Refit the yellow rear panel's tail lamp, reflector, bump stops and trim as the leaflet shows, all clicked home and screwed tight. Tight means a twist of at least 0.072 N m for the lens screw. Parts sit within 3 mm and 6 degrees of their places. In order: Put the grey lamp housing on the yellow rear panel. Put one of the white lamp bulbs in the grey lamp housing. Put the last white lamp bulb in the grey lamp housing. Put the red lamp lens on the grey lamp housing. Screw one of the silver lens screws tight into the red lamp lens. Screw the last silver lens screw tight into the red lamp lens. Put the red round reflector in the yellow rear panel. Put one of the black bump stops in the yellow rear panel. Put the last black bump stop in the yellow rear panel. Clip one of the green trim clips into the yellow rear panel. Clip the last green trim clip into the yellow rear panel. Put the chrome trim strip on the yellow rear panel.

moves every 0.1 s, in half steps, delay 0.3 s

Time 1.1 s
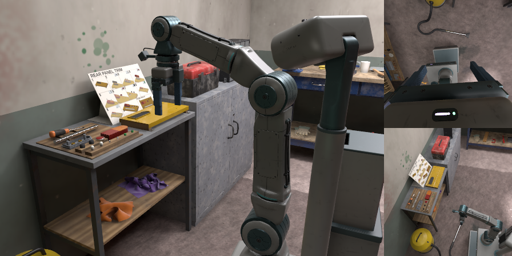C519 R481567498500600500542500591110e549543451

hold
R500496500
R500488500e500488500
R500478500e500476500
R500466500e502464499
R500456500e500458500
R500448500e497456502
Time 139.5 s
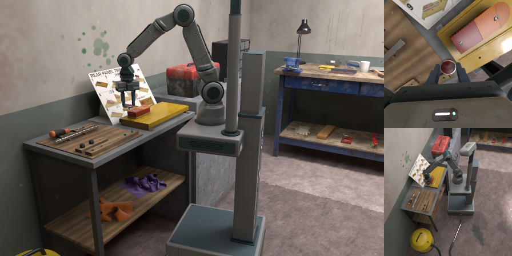C519 R421611669500600500586500550040e492500663

R548500600
R549500599500498500500
R548500597
R545508592
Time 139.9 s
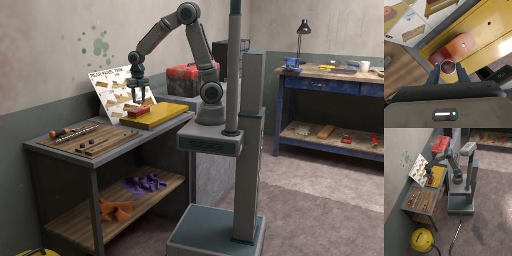C519 R430611690500600500586500550040e497498668

R540520583
R530536568
R524548550
R515546532
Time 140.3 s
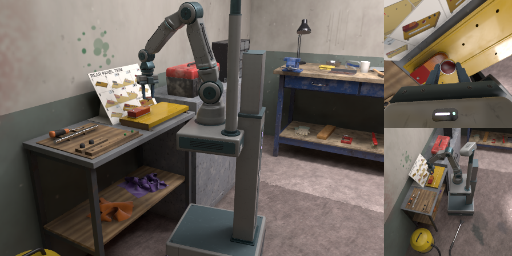C519 R440612711500600500586501551040e499498673

R509534518
R503516508
hold
R500500500
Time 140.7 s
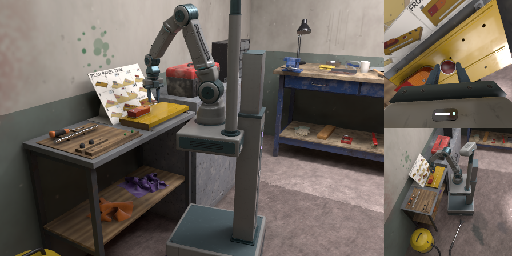C519 R446621723500600500586500551040e491501680

hold
R500502500
R503510500
R504520502
R504520502
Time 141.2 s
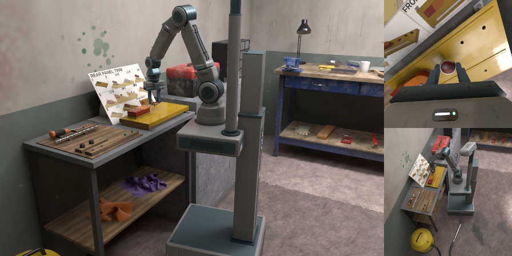C519 R446623724500600500586500551040e491502680

R500516500
R500518500
R500524500
R500524500
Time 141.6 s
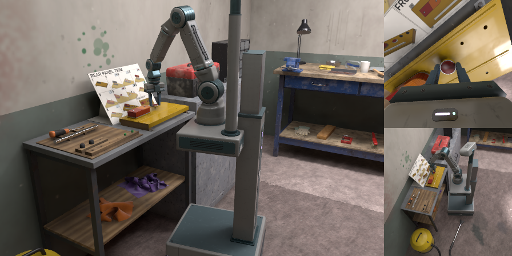C519 R447626724500600500586500551040e489502681

R500520500
R500520500
R500520500
R500520500
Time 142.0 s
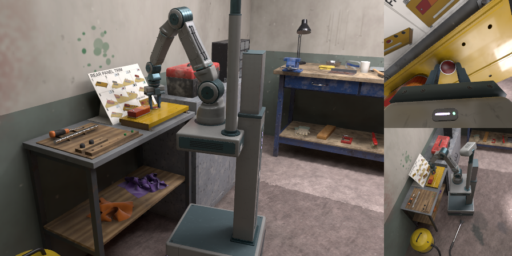C519 R447630724500600500586500551040e486504683

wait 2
R500508500
R500498500
R500496500
hold
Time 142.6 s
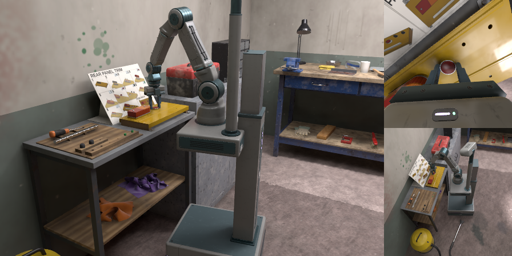C519 R447630724500600500586500551040e486504683

R500494500
hold
R500494500500500500510
hold
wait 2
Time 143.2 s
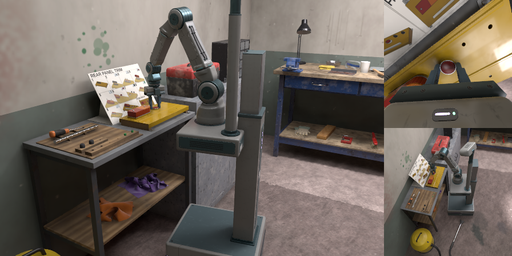C519 R447630724500600500586500551040e486504683

R500500500
R500488500
R500474500
R499468496
R496466488500498500500
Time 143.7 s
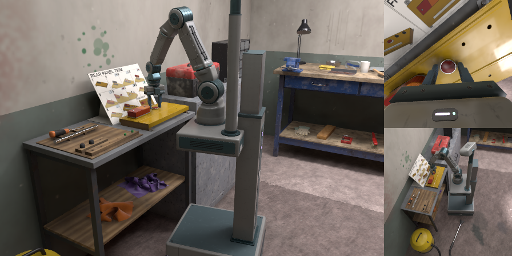C519 R447629724500600500586500551050e487504682

R486458473500492500500
R478452456500490500500
R469462435500488500500
R460478420500486500500
